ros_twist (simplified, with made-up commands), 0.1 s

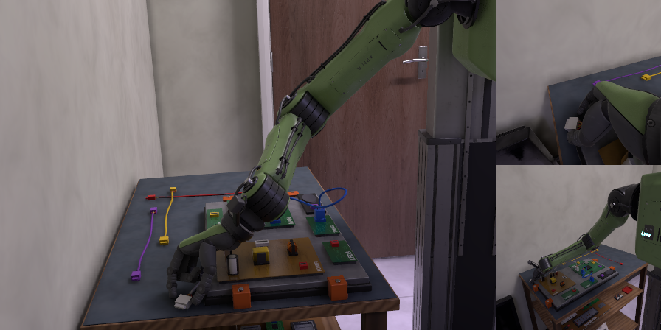R 390 -633 798, 53 -23 -82, -45 -89 -4, 23, tips 16 20 125, 15 74 125, 6 43 74, -10 40 66. Base. Camera 1229 -405 1271, -96 -12 -27, -11 99 -5

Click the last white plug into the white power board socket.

twist: {linear: {x: 0.004, y: 0.002, z: -0.007}, angular: {x: 0.03, y: 0.02, z: 0.00}}
gripper: {position: 0.023}
thumb: {thumb_x: 0.000, thumb_y: 0.000, thumb_z: 0.000}
index: {index_x: 0.000, index_y: 0.000, index_z: 0.000}
middle: {middle_x: 0.000, middle_y: 0.000, middle_z: 0.000}
ring: {ring_x: 0.000, ring_y: 0.000, ring_z: 0.000}
cmd_vel: {linear: {x: 0.000, y: 0.000}, angular: {z: 0.00}}
